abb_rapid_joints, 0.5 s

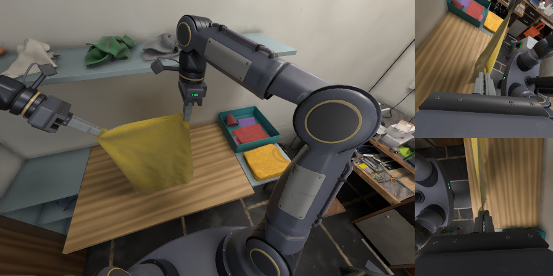R joints -26 21 6 68 -8 96 120, 436 -64 1261, -3 20 -98, 100 1 -3, 2. L joints 34 14 43 73 8 95 -59, 436 200 1267, -1 -61 -80, -92 -30 24, 2. Torso joints 558. Base. Camera 49 -21 1571, 65 -19 -73, -28 -96 0
T_ROB_R: MoveAbsJ [-25.5,21.4,5.8,68.1,-8.5,96.0,120.4], vmax, fine, tool0;
T_ROB_R: g_MoveTo 2.0;
T_ROB_L: MoveAbsJ [34.0,14.1,42.7,73.2,7.6,94.5,-59.0], vmax, fine, tool0;
T_ROB_L: g_MoveTo 2.4;
Set_torso [557.5];
Set_base [0.0,0.0,0.0];

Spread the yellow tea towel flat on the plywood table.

T_ROB_R: MoveAbsJ [-24.7,19.8,6.0,70.5,-6.0,95.6,120.6], vmax, fine, tool0;
T_ROB_R: g_MoveTo 0.0;
T_ROB_L: MoveAbsJ [31.1,12.9,39.7,74.0,6.9,95.9,-40.8], vmax, fine, tool0;
T_ROB_L: g_MoveTo 2.5;
Set_base [0.1,0.0,0.0];
